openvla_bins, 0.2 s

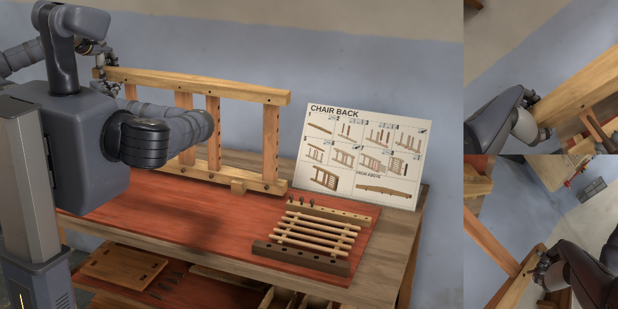R -393 -230 1958, 38 -52 76, -90 -1 44, 3, tips 16 34 125, 16 59 125, 6 45 63, -10 43 55, -22 42 51. L -429 -287 2055, 17 79 59, -39 60 -69, 45, tips 15 -17 124, 20 -77 125, 4 -76 125, -12 -75 122, -27 -76 109. Base. Camera 1000, -1 -90 -43

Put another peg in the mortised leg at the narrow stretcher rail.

129 127 130 128 128 128 0 128 128 128 128 128 128 128 128 128 128 128 128 128 128 128 128 128 128 128 128 128 80 128 128 128 128 128 128 128 128 128 128 128 128 128 128 128 128 128 128
